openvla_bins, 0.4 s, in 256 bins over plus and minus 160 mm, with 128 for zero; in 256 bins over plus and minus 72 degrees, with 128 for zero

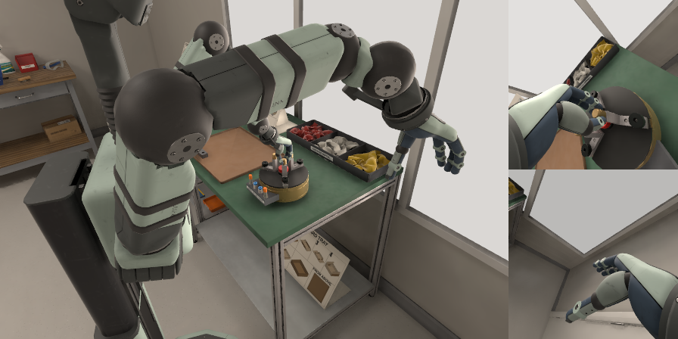R 269 -2 527, 7 84 54, 97 -19 16, 81, tips 13 -10 103, 18 89 104, 3 89 105, -11 90 102. L 106 -32 1154, 8 83 54, -74 41 -53, 8, tips 13 -28 104, 20 -50 105, 5 -48 105, -9 -36 47. Base. Camera 762, -7 -84 -54

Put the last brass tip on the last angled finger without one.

128 128 128 128 128 128 255 128 128 128 128 128 128 128 128 128 128 128 128 128 127 128 128 128 128 29 128 137 130 129 123 129 128 125 129 128 128 128 128 128 128
